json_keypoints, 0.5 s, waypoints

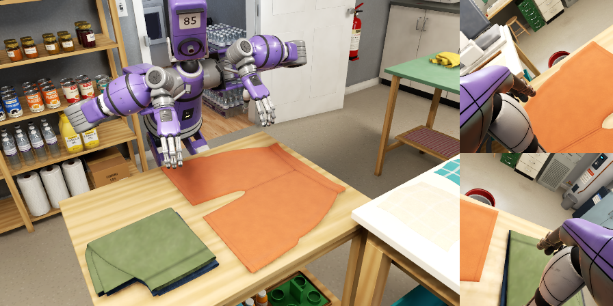R 519 -262 1032, 0 0 -100, 94 -34 0, 96, tips 15 -12 123, 21 106 124, 4 106 125, -13 107 122. L 500 41 1057, 0 0 -100, -100 0 0, 96, tips 15 12 123, 21 -106 124, 4 -106 125, -13 -107 122. Base. Camera 1418 -601 1590, -74 43 -51, 53 85 -5
{"right": {"points": [519.4, -261.9, 1151.7, 464.7, -242.0, 1031.8, 573.8, -281.6, 1031.6], "thumb": [15.0, -12.1, 123.0], "index": [21.1, 105.8, 124.2], "middle": [4.0, 106.4, 125.3], "ring": [-12.5, 106.8, 121.6]}, "left": {"points": [500.3, 40.6, 1176.7, 442.1, 40.5, 1056.8, 558.1, 40.6, 1056.6], "thumb": [15.1, 12.0, 123.1], "index": [21.1, -105.7, 124.2], "middle": [4.0, -106.2, 125.3], "ring": [-12.5, -106.9, 121.6]}, "base": [0.0, 0.0, 0.000]}

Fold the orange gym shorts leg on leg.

{"right": {"points": [518.9, -261.9, 1152.0, 464.3, -242.0, 1032.0, 573.3, -281.5, 1031.9], "thumb": [14.9, -12.0, 123.1], "index": [21.1, 105.6, 124.3], "middle": [3.9, 106.3, 125.3], "ring": [-12.6, 106.7, 121.6]}, "left": {"points": [499.8, 40.6, 1177.0, 441.6, 40.5, 1057.0, 557.6, 40.6, 1056.9]}, "base": [23.6, 0.0, 0.000]}
